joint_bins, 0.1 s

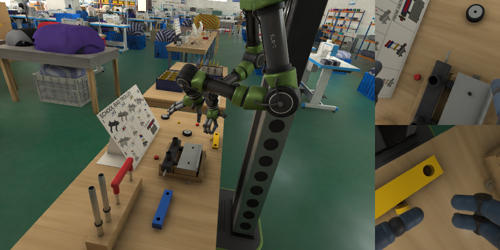R joints -45 -31 101 3 -90 -25, 149 -81 64, -2 42 -91, 42 83 38, 29, tips 0 -23 129, 12 23 130, -12 22 131. L joints -17 -30 127 31 -106 28, 278 74 233, 36 -32 -87, -92 -28 -28, 126, tips 0 75 146, 12 -74 147, -12 -74 147. Torso joints 766. Base. Camera 137 957 685, 12 -87 -49, -98 -18 7

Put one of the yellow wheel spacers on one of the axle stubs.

109 132 123 125 120 148 59 128 128 128 128 128 128 128 128 128 128 128 128 128 128 128 255 128 128 128 128 128 128 128 128 128 128 128 128 128
